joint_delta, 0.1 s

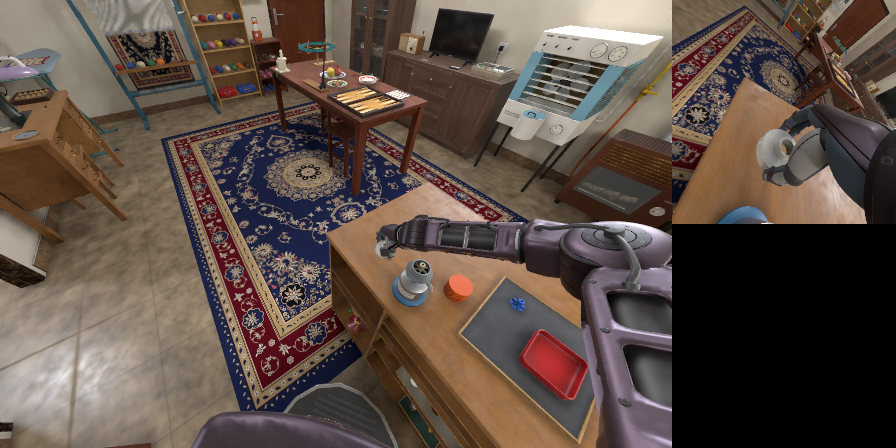R joints 88 20 -123 88 48 -32 66, 548 12 114, 0 0 -100, 83 56 0, 50, tips 12 8 104, 20 70 105, 4 71 105, -9 36 47, -18 35 43. Torso joints 731. Base. Camera 126 23 670, 63 22 -75, 33 -95 0

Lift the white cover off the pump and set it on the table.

R448484545482433412603485t503535492i498484498m500483496r500500500l500500500 B500500500
